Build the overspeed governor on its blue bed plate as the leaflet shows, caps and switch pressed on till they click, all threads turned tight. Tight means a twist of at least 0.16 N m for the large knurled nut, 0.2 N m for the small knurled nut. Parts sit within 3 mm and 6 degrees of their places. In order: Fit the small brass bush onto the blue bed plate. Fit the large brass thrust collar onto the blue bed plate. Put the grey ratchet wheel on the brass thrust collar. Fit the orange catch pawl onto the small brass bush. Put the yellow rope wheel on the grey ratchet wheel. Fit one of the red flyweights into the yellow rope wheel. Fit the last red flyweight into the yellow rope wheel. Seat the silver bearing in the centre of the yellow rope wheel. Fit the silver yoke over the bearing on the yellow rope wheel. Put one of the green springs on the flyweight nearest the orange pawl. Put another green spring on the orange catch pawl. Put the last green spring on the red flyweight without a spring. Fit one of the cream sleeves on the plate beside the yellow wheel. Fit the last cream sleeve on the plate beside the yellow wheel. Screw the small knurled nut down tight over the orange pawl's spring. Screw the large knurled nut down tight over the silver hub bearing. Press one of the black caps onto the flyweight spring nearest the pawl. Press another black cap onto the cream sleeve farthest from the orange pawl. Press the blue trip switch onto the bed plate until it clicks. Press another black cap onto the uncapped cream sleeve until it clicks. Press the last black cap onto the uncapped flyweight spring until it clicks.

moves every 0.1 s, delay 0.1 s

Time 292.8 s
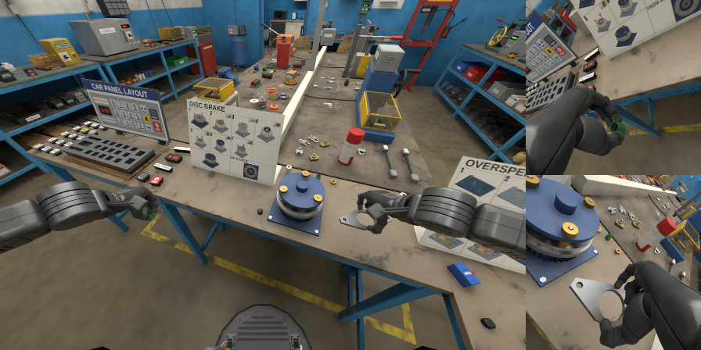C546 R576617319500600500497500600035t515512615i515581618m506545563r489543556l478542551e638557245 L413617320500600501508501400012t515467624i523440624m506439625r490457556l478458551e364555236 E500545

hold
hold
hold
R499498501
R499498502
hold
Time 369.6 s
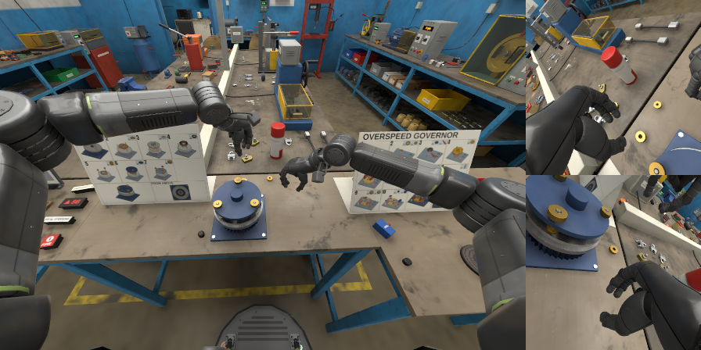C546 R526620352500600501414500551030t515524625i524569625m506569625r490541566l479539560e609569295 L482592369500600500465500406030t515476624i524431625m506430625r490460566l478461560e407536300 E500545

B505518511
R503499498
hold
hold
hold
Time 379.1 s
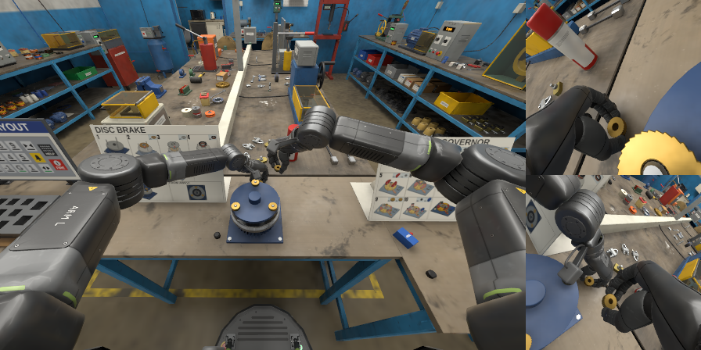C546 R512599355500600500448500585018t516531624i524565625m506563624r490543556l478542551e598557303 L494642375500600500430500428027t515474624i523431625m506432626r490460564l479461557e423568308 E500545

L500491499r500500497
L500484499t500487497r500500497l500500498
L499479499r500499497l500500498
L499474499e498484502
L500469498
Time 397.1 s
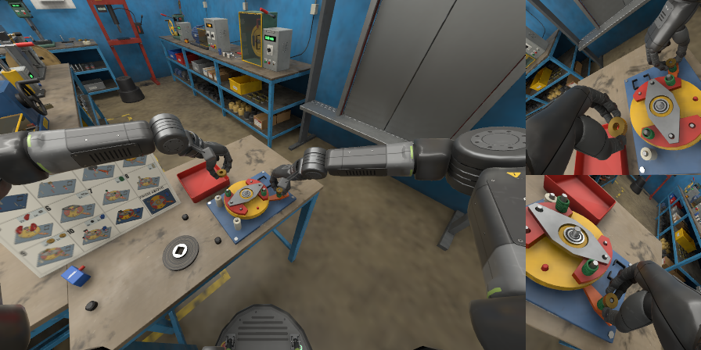C546 R516629355500600499440501580018t515531624i524566625m506564624r490541557l478541552e596550305 L463604353500600500445500416026t516473624i525431625m506433625r490457556l478458551e387545287 E500545

R499498499501543500500
R499498500501553500500e471510514
R499498500501561499500 Lt500487496i498507498
R499498500501563499500e450512518
R500498501501563499500
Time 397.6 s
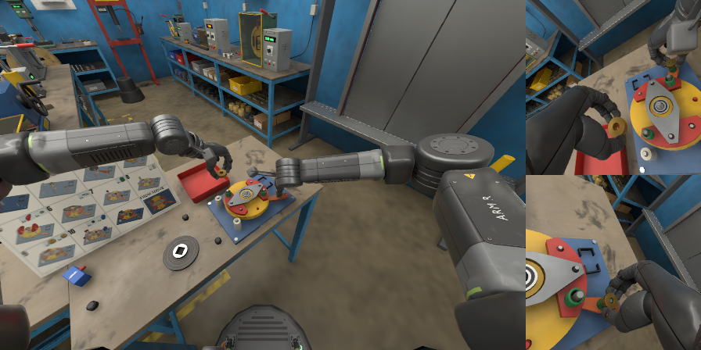C546 R515630355500600499522501598018t516531624i524565625m506564624r490542556l478542551e585556310 L463605354500600500445500416026t516473624i524431625m506433625r490457556l478458551e387545287 E500545

R500497501501563499500t503513496i499493498m500497499r500501499e446514512
R501497501501564499500t502506499i499497500m500499500
R501498501501562499500t501500500i500501500m500501500r500499500
R502498500500546499500t501499500i500502500m500501500r500499501
R502498499500523499500i500502500m500502500
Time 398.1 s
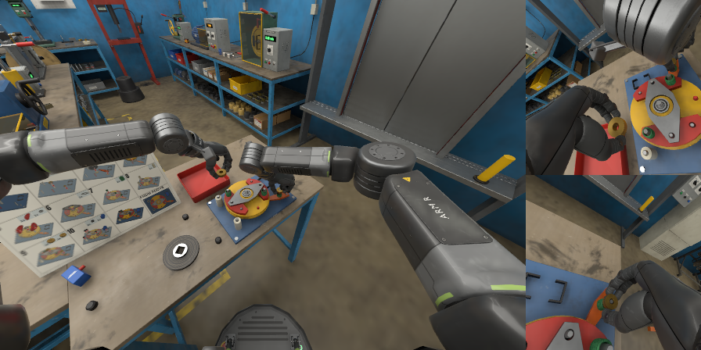C546 R515629355499600500596501528021t514529625i524565625m506565625r490542556l478542551e562564314 L463604354500600500445500416027t515474624i524431625m506433625r490457556l478458551e387545287 E500545

hold
Ri500499500m500500499
Rm500499500
Rm500499500
Rt500502499
R502498501
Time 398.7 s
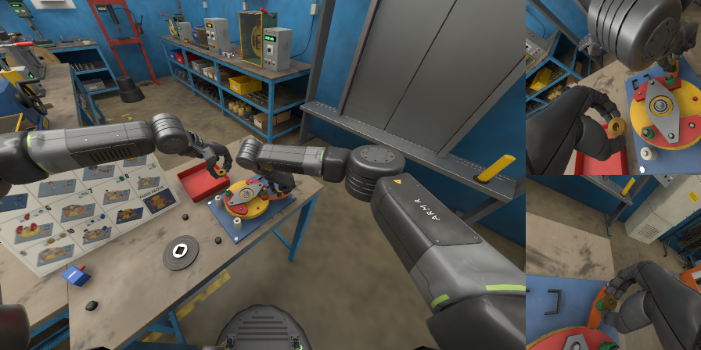C546 R515629355500600500598500518023t515528625i524566625m506565624r490542557l478542551e558565314 L464604353500600500445500416027t515474624i524431625m506433625r490457556l478458551e387545287 E500545

hold
hold
Rt501503499
hold
hold
R501499499500476500500t501504500e514488501
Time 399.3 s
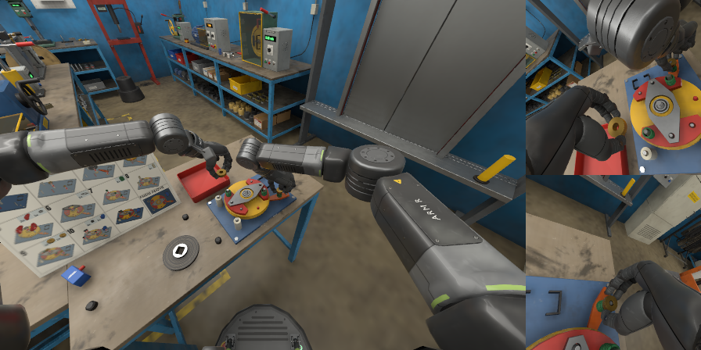C546 R516629356500600500598500518023t515527624i524566625m506565624r490542557l478542551e558565314 L464604353500600500445500416027t515474624i524431625m506433625r490457556l478458551e387545287 E500545

R501499499500451500500
R502498499500438500500
R503499498500437500500t499504499e548484493
R503499498500438500500
R502499499500437501500e549485486
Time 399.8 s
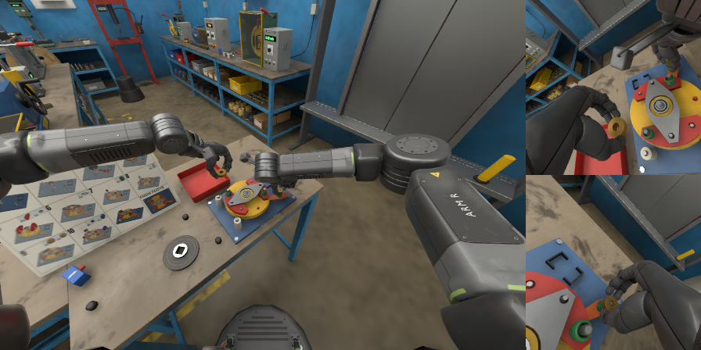C546 R515629356501600500551500586022t518528625i524566625m506565624r490542557l478542551e573559313 L464604353500600500445500416027t515474624i524431625m506433625r490457556l478458551e387545287 E500545

R502499499500437501500t497504499
R502499499500439501500e541487483
R502498500500448501500t496504499
R501498500500457501500e514485492
R500499499500463501500e505482496
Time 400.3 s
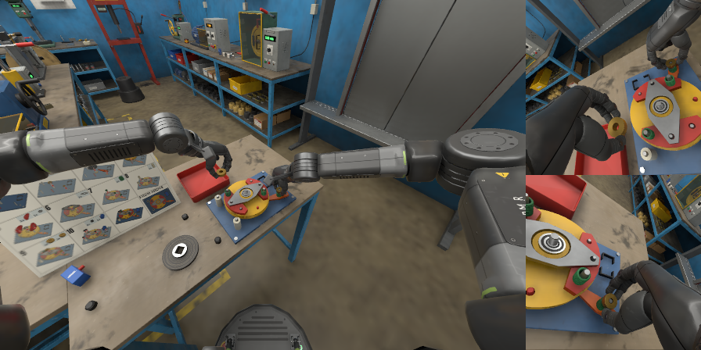C546 R515629355501600499449501586021t514530624i524567625m506565624r490542557l478542551e595550306 L463604353500600500445500416027t515474624i524431625m506433625r490457556l478458551e387545287 E500545

R500498499500466501500
R500499500500470501500t500502500
R500498501501473501500i500498499
R500499500501474500500t501502500e508528498 Le500499500
R500499499500473500500e508541497
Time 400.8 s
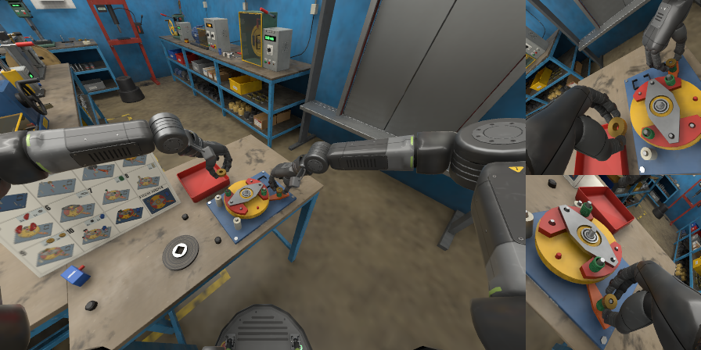C546 R515629356501600500415501553021t514529624i524566625m506565624r490542557l478542551e595546305 L463604353500600500445500416027t515474624i524431625m506433625r490457556l478458551e387544287 E500545

R500499499500468500500t501502499i500499500e503548497
R501499499500462501500e492549500
R501499499500457501500e479548504
R500500499500450500500
R500500498500443499500t499500500i499499500m500501501r500499507l501498506
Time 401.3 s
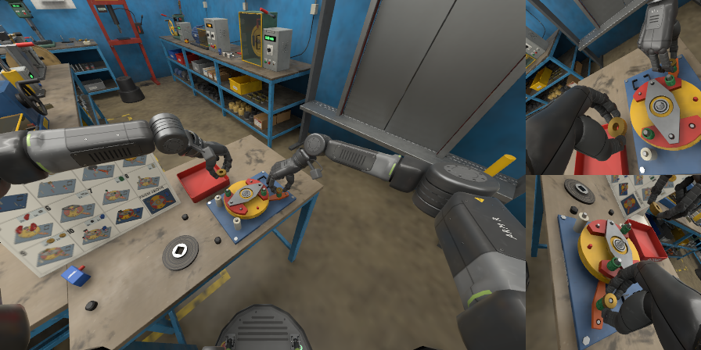C546 R515629356500600500400500493021t516530624i524567625m506565625r490542557l478542551e594569305 L463604353500600500445500416027t515474624i524431625m506433625r490457556l478458551e387544287 E500545

R500499498500439500500t500504500i499498500m500499500r500499509l501498508
R500498498500440500500t500509498i499495499m500496499r500500504l501499504
R500498498500475500500t501513496i499493498m500493497r500501498l500501498
R500498499500522499500r500500497l501500498e524500494
R502499499501553499500t499514496r500500497l500500498
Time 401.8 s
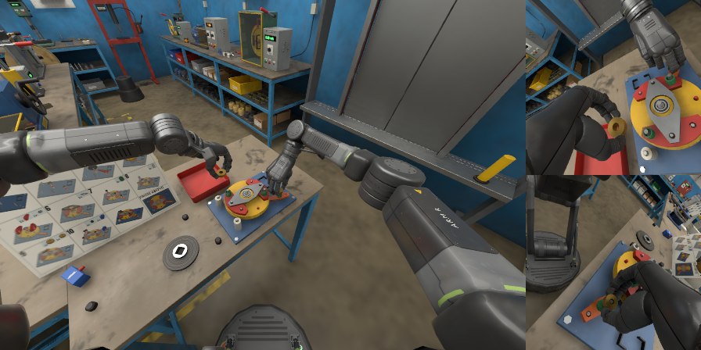C546 R516629355500600499429499429018t516530624i523564625m506564624r490541562l479540555e569572312 L464604353500600500445500416027t515474624i524431625m506433625r490457556l478458551e388544286 E500545

R503498498501561499500m500495499r500500497l500501498
R501498499501556500500l500501498e550493481
R500498500501548501500m500493498r499501497l500501498e537474488
R500498500501542500500e523461495
R500498500500538500500
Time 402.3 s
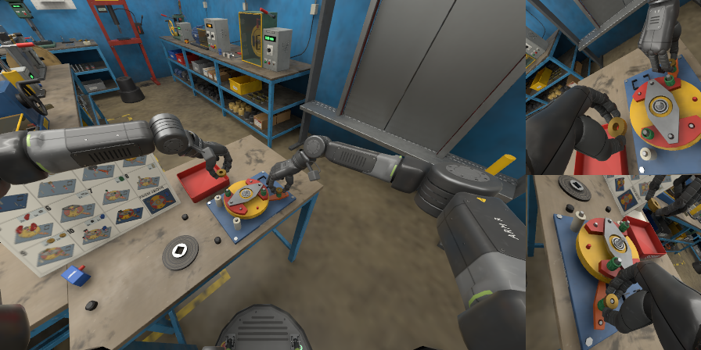C546 R515629356501600500401501514018t515531624i523565625m506565625r490542558l478541552e594568305 L463604353500600500445500416027t515474624i524431625m506433625r490457556l478458551e387544287 E500545

R500498500500535500500r500501498l500501499e506469499
R501498500501532501500e501471501
R501498500501531500500
R501499499500532500500
R501498500500534500500
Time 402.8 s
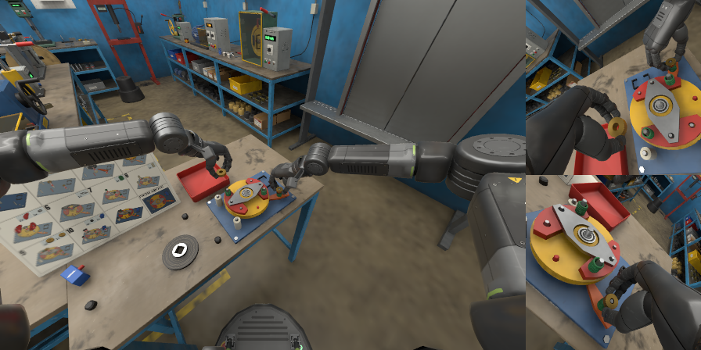C546 R515628355501600500425501566018t516531624i523565625m506564625r490543556l478542551e598552304 L463604353500600500445500416027t515474624i524431625m506433625r490457556l478458551e387544287 E500545

R501499500500536500500
R501498500500539500500
R501498501500548500500e476511512
R501498501501557500500
R501498501501562499500e453510519
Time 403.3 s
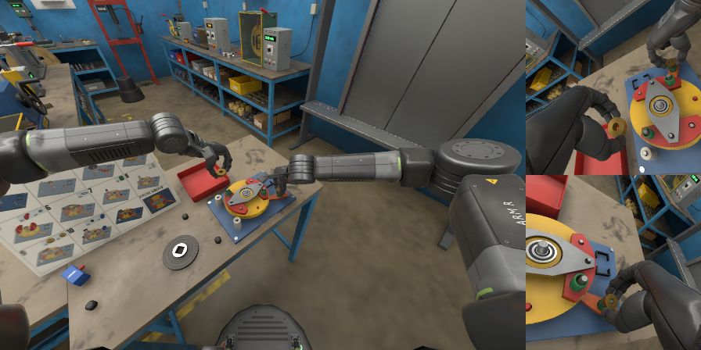C546 R515629355500600499487501599018t516531624i523565625m506564625r490543556l478542551e593557307 L463604354500600500445500416027t515474624i524431625m506433625r490457556l478458551e387545287 E500545

R501499501501563499500
R502498501500563499500e447513514
R502498500500563499500t501510497i500498500m500497499
R503498500500563499500t501503499i500499500m500499500e449513506
R502499499500558499500t501500500i500501500m500501500e454506503
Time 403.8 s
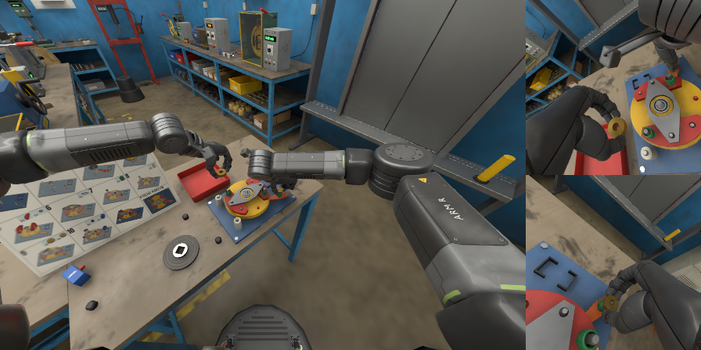C546 R515629356500600500582500558019t514529624i523563625m506563625r490543556l478542551e570563313 L464604354500600500445500416027t515474624i524431625m506433625r490457556l478458551e388544287 E500545

R502499498499537500500t501500500i500502500m500502500
R501499498499515500500i500503500
Ri500501500
Ri500499500
Rt501502500
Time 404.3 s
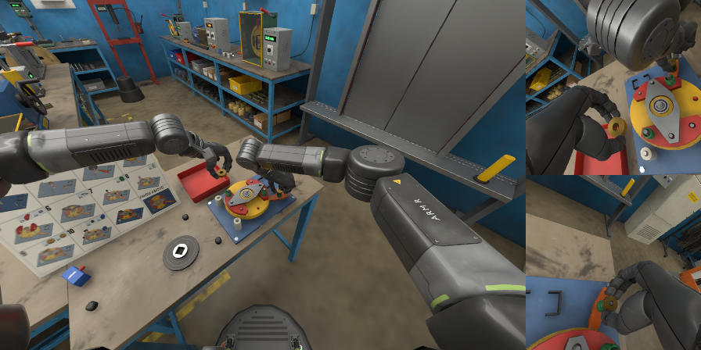C546 R516629355500600500598500518024t514526625i523565625m506565625r490543556l478542551e558566314 L464604353500600500445500416027t515474624i524431625m506433625r490457556l478458551e387544287 E500545

Rt501502499
R501499499500494500500
R501499500500473500500t501502499e519490500
R502499500500452501500t501502500
R502499498500440501500e544479497
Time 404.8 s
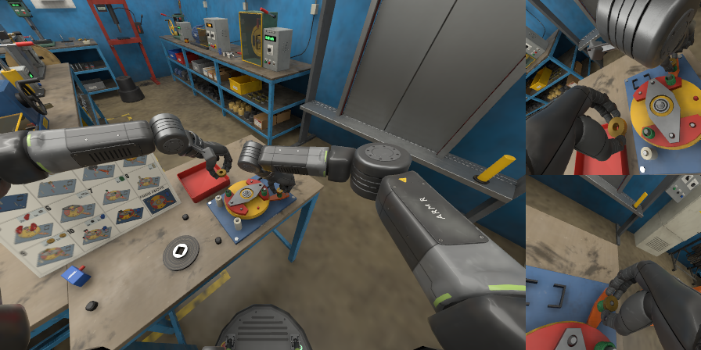C546 R516629356501600500591500541023t515527624i523564625m506565625r490543556l478542551e560564314 L464604353500600500445500416027t515474624i524431625m506433625r490457556l478458551e388544287 E500545

R502498498500438500500t501503500
R502498498500436500500
R501499499500437501500t499503499e550488485
R501499499500437501500
R501499499500439501500t498503499e540487483
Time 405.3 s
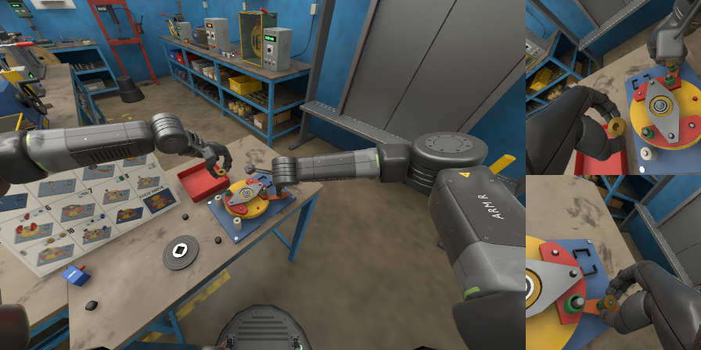C546 R515629356501600499508501600022t517527624i523564625m506565625r490543556l478542551e584556311 L463604353500600500445500416027t515474624i524431625m506433625r490457556l478458551e387544287 E500545

R502499499500448501500
R501498499500458501500t498502500e514484492
R500498499500464501500
R500498500500467501500i500497499
R501499500500471501500t499500500
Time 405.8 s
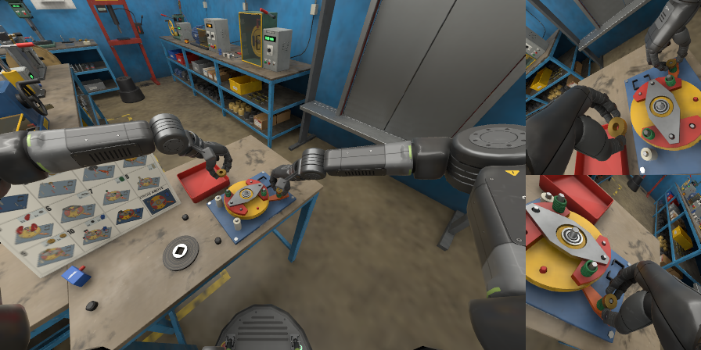C546 R515630355501600499433501574022t515529624i524566625m506565625r490543556l478542551e595549305 L463605353500600500445500416027t515474624i524431625m506433625r490457556l478458551e387544287 E500545

R500498500500473501500
R500499499500474501500i499497499e506526498 Le500500500
R501499499500473500500i499497499e505540498
R501499499500467500500t500501500e500549498
R501499499500462500500i499497500e489550501
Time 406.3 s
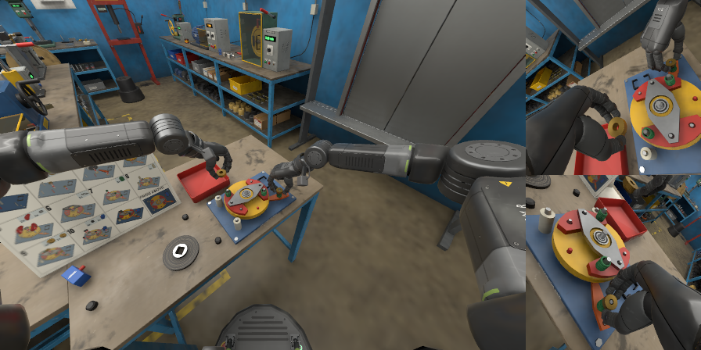C546 R515629356501600499406501535022t515528624i523565624m506565625r490543556l478542551e597556304 L463604353500600500445500416027t515474624i524431625m506433625r490457556l478458551e387544287 E500545

R501500498500457501500t501500500e478546505
R502500499500450500500
R501500499500442500500t500503500i501500500m500499500r500498510l501497509
R500499499500437500500t500505500i501501500m500501500
R501499498500442500500t500502500
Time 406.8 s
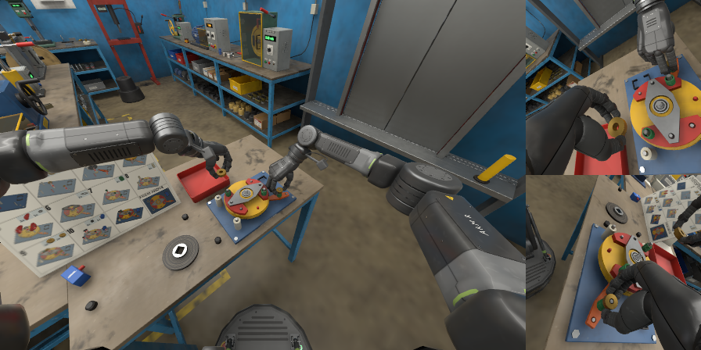C546 R515629356500600499412500452022t515529625i523566625m506565625r490541561l479540556e583572308 L463604353500600500445500416027t515474624i524431625m506433625r490457556l478458551e387544287 E500545

R501498498500480500500t500504499i500497500m500498500l500500501
R501498499501527499500t500509497i499495499m500495499r500500498l500500497e531501493
R503499499501555499500t500515495i499493498m500493498r500500497l501500497
R503498498501561500500t501512496m500496498r500500497
R501498499501556501500t502512496i499493498m500495498r500500497l501501498e550491481
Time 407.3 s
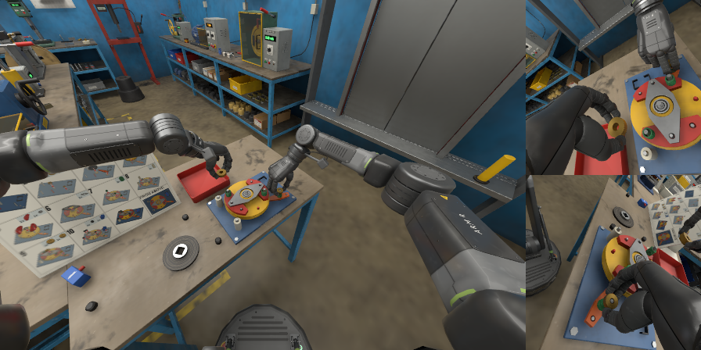C546 R516630355501600500407501464018t515531624i524565625m506564625r490541563l479539557e581573309 L464604353500600500445500416027t515474624i524431625m506433625r490457556l478458551e387544287 E500545

R500497499501547501500t503511497m500494498r500500497l500500498e536471489
R500497499500542500500l500500498e523460495
R500498499500538500500r500500497l500500498
R500498499501534500500e506469499
R500498499501532500500r500501497l500501498e499471502
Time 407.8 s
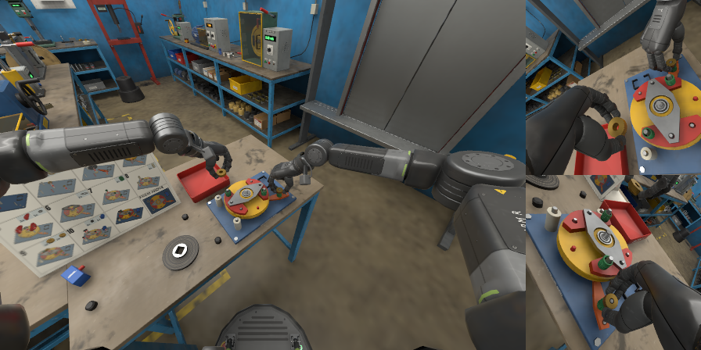C546 R516629355501600499408501540018t516531624i524565625m506564625r490540559l479540554e598561304 L463604353500600500445500416027t515474624i524431625m506433625r490457556l478458551e387544287 E500545

R501498499500531501500
R500498499500532501500
R500498499500535500500r500501499l500501499
R500498500501537500500
R500498500501541500500
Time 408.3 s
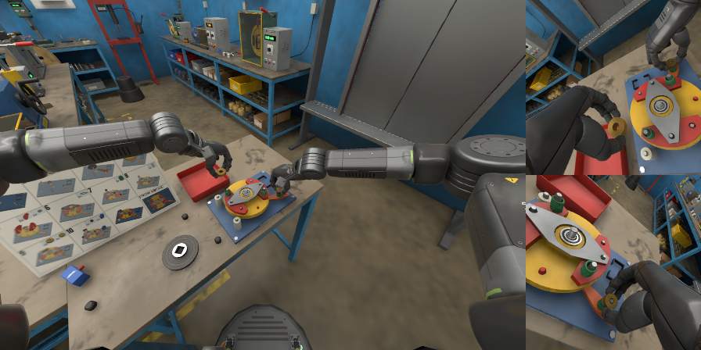C546 R515629355500600499444501583018t516531624i524565625m506564625r490542557l478541552e597553304 L463603353500600500445500416027t515474624i524431625m506433625r490457556l478458551e387544287 E500545

R500498500500550500500r499501499l500501499e474510513
R500498500500559500500
R500498501501563499500e451511519
R501498501500564499500
R501498500500564499500t502514496i499495499e447513513
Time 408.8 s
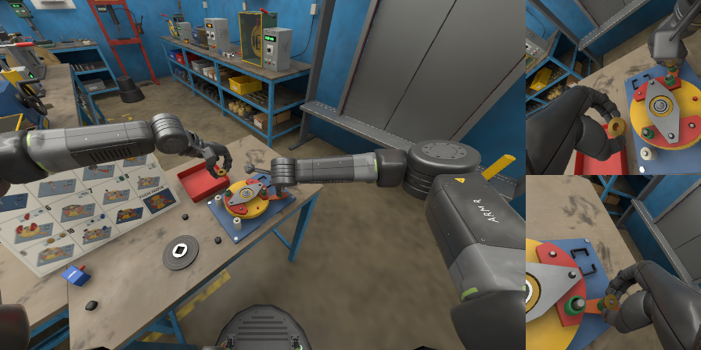C546 R515629356500600500533500594018t515529624i523563625m506563624r489543556l478542551e584560310 L463604354500600500445500416027t515474624i524431625m506433625r490457556l478458551e387544287 E500545

R502498500500564499500t502509498i500498499m500498499
R502498500500563499500t501502500i500499500m500499500e449510506
R502498499500555499500t501499500i500501500m500501500e457504503
R502498499500532499500t501499500i500502500m500502500
R501499499499512500500i500503500
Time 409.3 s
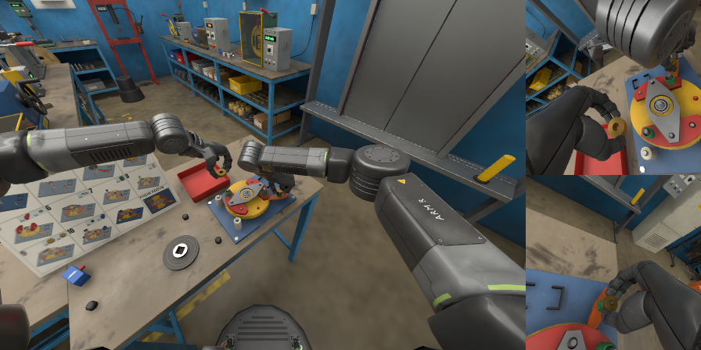C546 R516629356500600501598500522022t514527625i524564625m506564625r489543556l478542551e560565314 L464604353500600500445500416027t515474624i524431625m506433625r490457556l478458551e388544287 E500545

Ri500501500
hold
Rt501501499
R501499499
R501499499500490500500 Lt500487497i500507499m499507498
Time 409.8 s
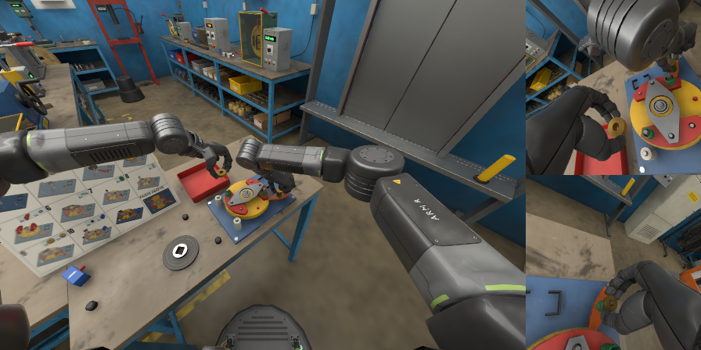C546 R515629356500600500598500517024t515526624i524565625m506565625r489543556l478542551e557566314 L464604353500600500445500416027t515474624i524431625m506433625r490457556l478458551e387544287 E500545

R501499500500468500500
R502499499500449500500t501501500e536482499
R502499498500440501500
R502498498500437501500
R502499498500438500500t499502500e550485488
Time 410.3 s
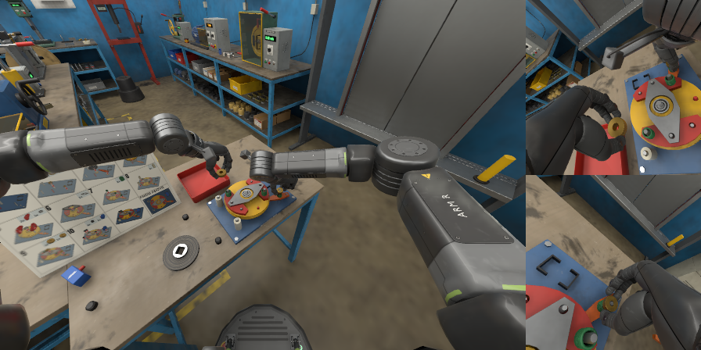C546 R515629356500600500563500578024t517526624i524565625m506565625r489543556l478542551e570560314 L464604353500600500445500416026t515474624i525432625m506433625r490457556l478458551e387544287 E500545

R501499499500438500500
R501499499500437501500e547488482
R501499499500441501500
R501498499500451501500t499501500e525488488
R500498499500460501500t499500500e511481494 Le502498501
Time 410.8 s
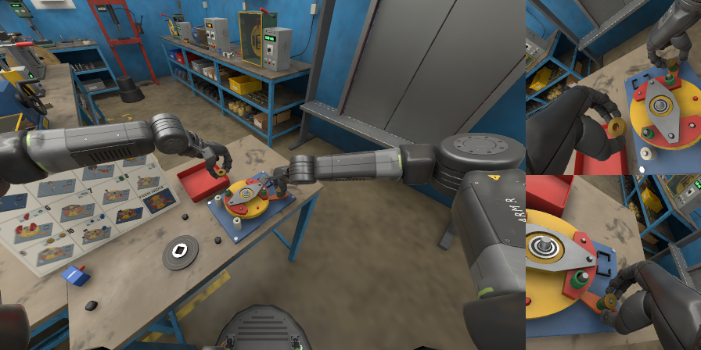C546 R515629355501600500463501593023t516528624i524566625m506565625r489543556l478542551e593554307 L463604353500600500445500416026t515474624i525432625m506433625r490457556l478458551e387544287 E500545

R500498500500465501500
R500499499499468501500t500499500i500498500
R500497500500472501500
R501498500500473501500
R501499500500474501500e507530497 Le501500501
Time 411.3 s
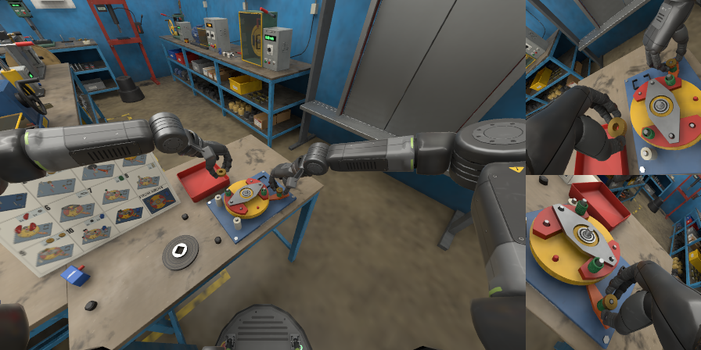C546 R515629355501600500419501558023t515527624i524565625m506565625r489543556l478542551e595546305 L463604353500600500445500416026t515474624i525432625m506433625r490457556l478458551e387543287 E500545

R501499499500472500500e505543498
R501500499500467500500e499549498
R501499498500460500500e487551501
R501499498500455501500i499499499e474543506
R501500499500448500500
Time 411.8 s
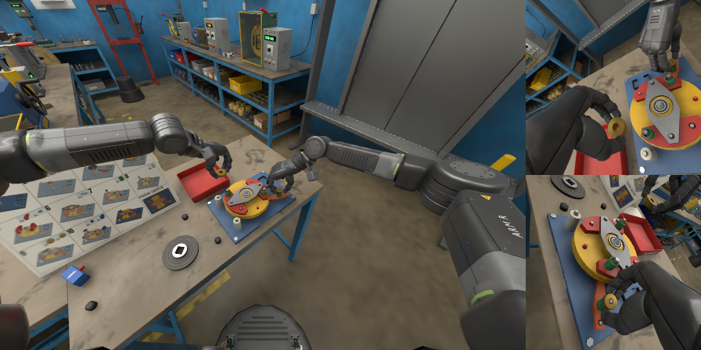C546 R515629356501600499400501504023t515527624i524566625m506565625r489543556l478542551e595566304 L463604353500600500445500416026t515474624i525432625m506433625r490457556l478458551e387544287 E500545

R500500499500442500500t500503500i500499500m500501501r501498510l501497509 Lt502487497
R500499498500438500500t500505500i500501500
R501498498500448500500
R501498498500490499500t499500500i501500500m500499500
R501498499501533499500t500505499i500497500m500497499l500500499e539502491
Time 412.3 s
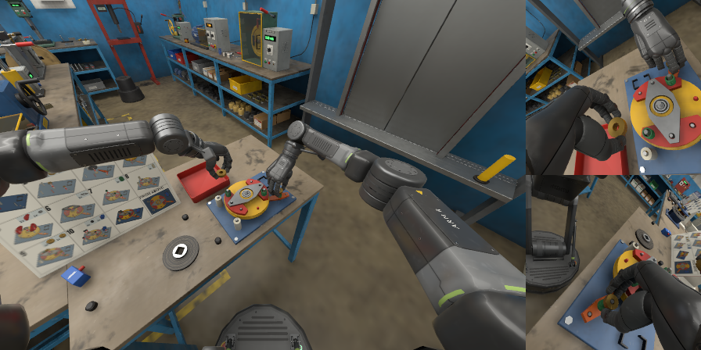C546 R515630355500600499435499424023t516529625i523567625m506566626r490541566l479539560e569572312 L463604353500600500445500416026t515474624i525432625m506433625r490457556l478458551e387544287 E500545

R504499499501558499500t500512497i499494499m500494498r500500497l500500497
R503498498501562500500t501515495i499493498m500493497l501500497e562499478
R501498498501554501500t502513496l501501497e547487482 Le501503500
R500498499501546501500i499492498m499492497r499500497e533470490
R500498499500541500500l500500498e520462496
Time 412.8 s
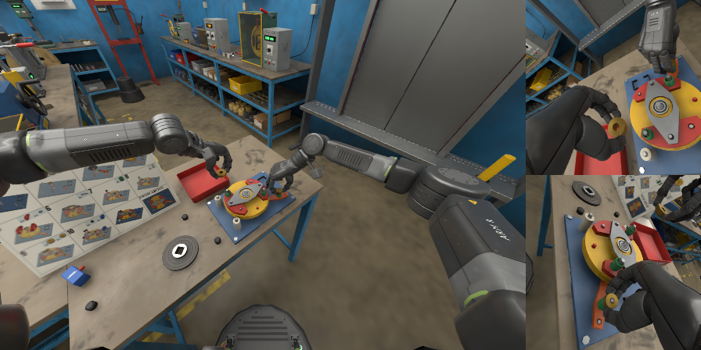C546 R515630356501600500400501503018t514532624i524565625m507565625r491541563l479540556e592571305 L463604353500600500445500416026t515474624i525432625m506433625r490457556l478458551e386544287 E500545

R500498499500538500500r500500497l500500498
R500498499501534501500t502513496r500501497l500500498e504470500
R501498499501531501500
R501498499500530500500m500495498r500501497l500501498
R500499499500533500500
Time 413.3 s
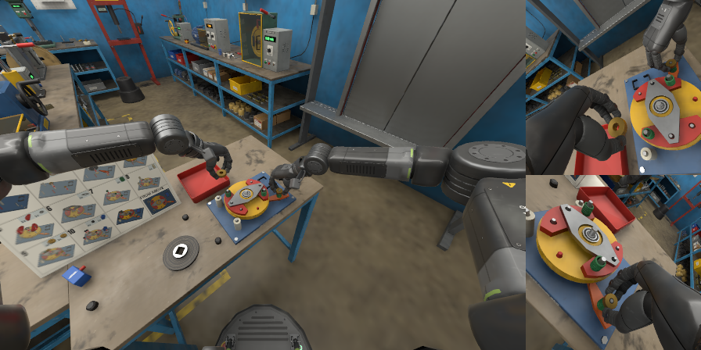C546 R515630356500600499420501560018t515531624i524565625m506563625r490541559l479540553e598556304 L463605353500600500445500416026t515474624i525432625m506433625r490457556l478458551e387545287 E500545

R500498499500536500500e495503503
R500498500501537500500r500501499l500501499
R500498500501542500500e483510509 Lt500487497i498507498m500506498
R500498500501552500500
R500498501500559500500e459510518
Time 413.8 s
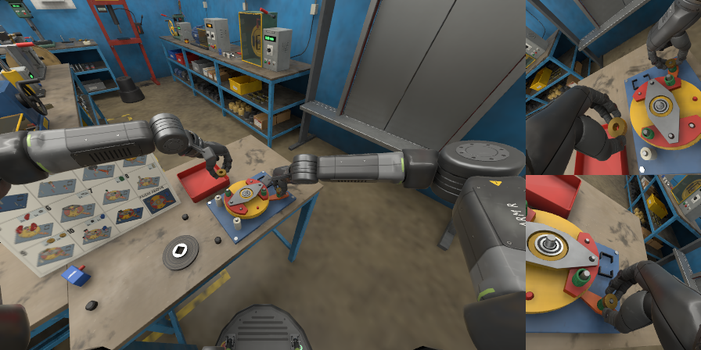C546 R515630355500600499475501597018t515531624i524564625m506563625r490542556l478542551e595557306 L463604354500600500445500416026t515474624i524432625m506433625r490457556l478458551e387545287 E500545

R501498501500562500500
R501498501500563499500e448512516
R501498500500563499500
R502498500500563499500t501508498i500498499m500498499e446515509
R502498500500563499500t501500500i500501500m501500500e450508505
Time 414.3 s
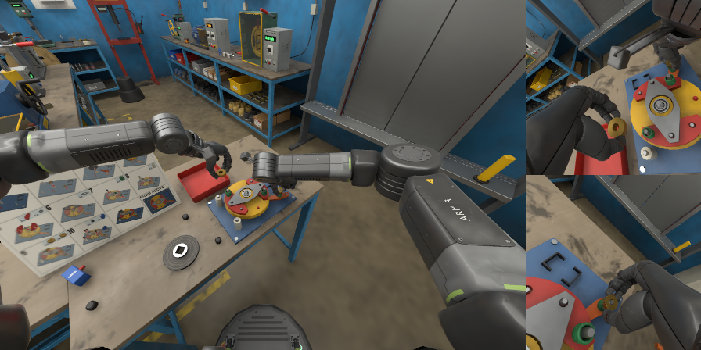C546 R515630356499600500580501560018t513529624i524563625m506562624r490542556l478542551e568565313 L463604354500600500445500416026t515474624i524432625m506433625r490457556l478458551e387545287 E500545

R502498499500551499500t501499500m500501500
R501498499499527499500t502499500i500503500m500502500e479500500
R502499498499509500500
Ri500501500
hold
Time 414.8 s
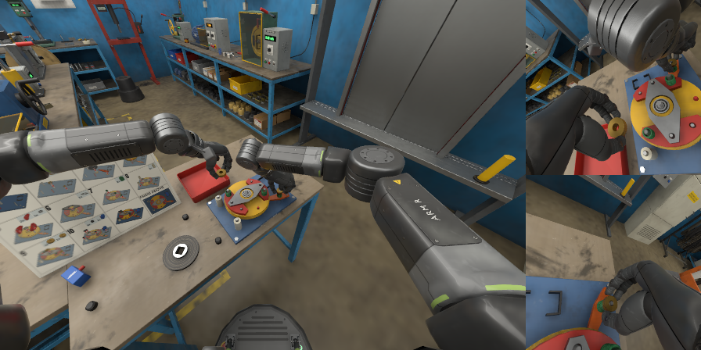C546 R516629355500600500598500517024t514526624i524565625m506565624r490542556l478542551e558566314 L464604353500600500445500416026t515474624i524432625m506433625r490457556l478458551e387544287 E500545

hold
hold
R500500499t501502499
Rt501503499
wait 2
R501499499500476500500
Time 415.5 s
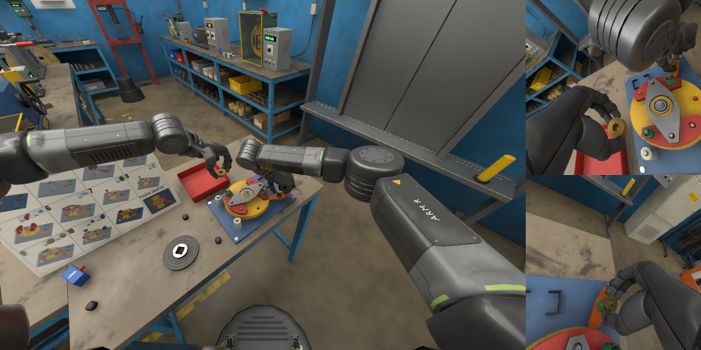C546 R515629355500600500598500518023t514527624i524565625m506565624r490542556l478542551e557566314 L464604353500600500445500416026t515474624i524432625m506433625r490457556l478458551e387544287 E500545

R501499499500451500500e535485499
R502499499500438500500
R502498498500438501500t500501500e550481493
R502499498500438501500t499501500
R501499499500438500500e549485486
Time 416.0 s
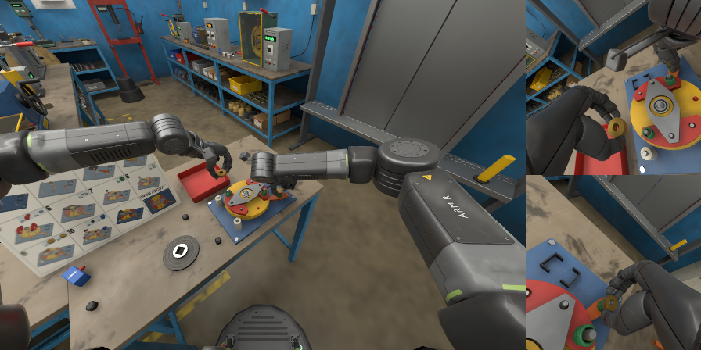C546 R515630356500600500559500580023t515527624i524565625m506565624r490542556l478542551e573560313 L464604353500600500445500416026t515474624i524432625m506433625r490457556l478458551e387545287 E500545

R501499499500437500500t498501500
R501498499500439501500e540487483
R501499499500447501500
R500499499500457501500e515484491
R500499499499463501500t501499500
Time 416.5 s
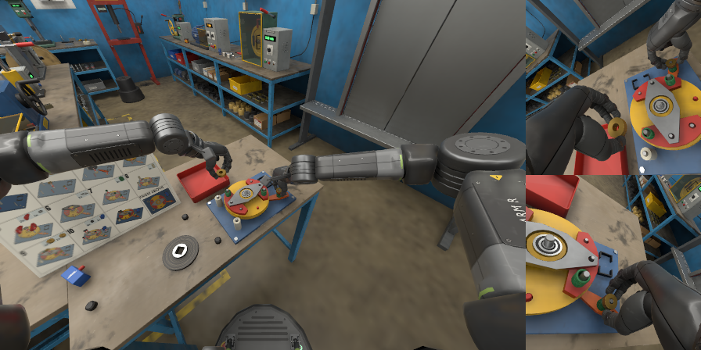C546 R515629355501600500460501592022t513528624i524566625m506565624r490542556l478542551e594553306 L463604353500600500445500416026t515474624i524432625m506433625r490457556l478458551e387545287 E500545

R501498499499467501500e501482498
R500498500500471501500i500498500
R500498500501473501500
R500498500501473501500e507527498 Le501499501
R501499499500473500500e507541497
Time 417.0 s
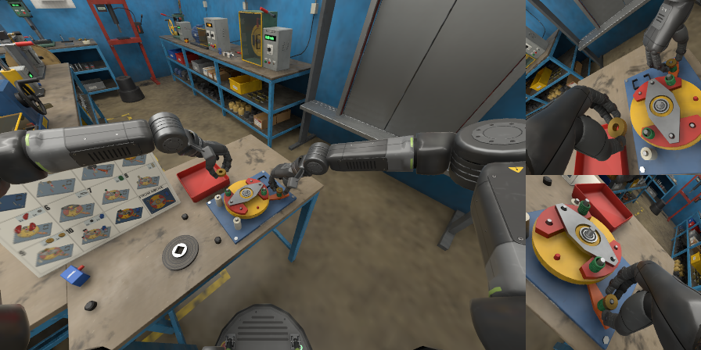C546 R515629355501600500417501556023t514527624i524565625m506565625r490542556l478542551e595547305 L463604353500600500445500416026t515474624i524432625m506433625r490457556l478458551e387544287 E500545

R501499498500468500500i500501500e502549497
R501499499500461500500e490550500
R501500499500456500500e477547504
R501500499500450500500i500499500
R500500498500443500500t501501500i500501500m500502500r500498510l501497508
